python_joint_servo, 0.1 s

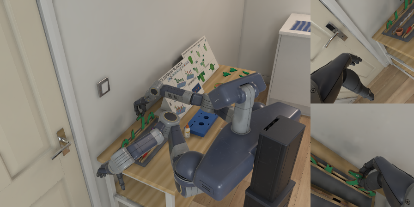R joints 10 85 -69 35 64 -61 9, 745 -108 887, -1 0 -100, 97 26 -1, 1, tips 15 39 124, 23 55 125, 6 55 125, -10 41 58, -22 41 52. L joints -26 98 76 122 -67 -101 -91, 398 340 950, 0 0 -100, -100 0 0, 96, tips 15 12 123, 21 -106 124, 4 -106 125, -13 -107 122, -28 -104 102. Torso joints 467. Base. Camera -373 765 1891, 63 -55 -55, -69 -72 -5
right.servo_j([0.182, 1.476, -1.203, 0.615, 1.124, -1.062, 0.151])
right.gripper.move(0.001)
right.move_thumb(0.015, 0.039, 0.124)
right.move_index(0.023, 0.055, 0.125)
right.move_middle(0.006, 0.055, 0.125)
right.move_ring(-0.010, 0.041, 0.058)
right.move_little(-0.022, 0.041, 0.052)
left.servo_j([-0.453, 1.706, 1.324, 2.121, -1.163, -1.757, -1.594])
left.gripper.move(0.096)
left.move_thumb(0.015, 0.012, 0.123)
left.move_index(0.021, -0.106, 0.124)
left.move_middle(0.004, -0.106, 0.125)
left.move_ring(-0.013, -0.107, 0.122)
left.move_little(-0.028, -0.104, 0.102)
torso.move(0.467)
base.move(0.000, 0.000, 0.000)

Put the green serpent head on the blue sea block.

right.servo_j([0.178, 1.505, -1.202, 0.605, 1.141, -1.085, 0.145])
right.gripper.move(0.000)
right.move_thumb(0.017, 0.054, 0.118)
right.move_index(0.022, 0.048, 0.123)
right.move_middle(0.006, 0.049, 0.122)
right.move_ring(-0.010, 0.042, 0.056)
right.move_little(-0.022, 0.042, 0.050)
left.servo_j([-0.453, 1.706, 1.325, 2.121, -1.162, -1.756, -1.594])
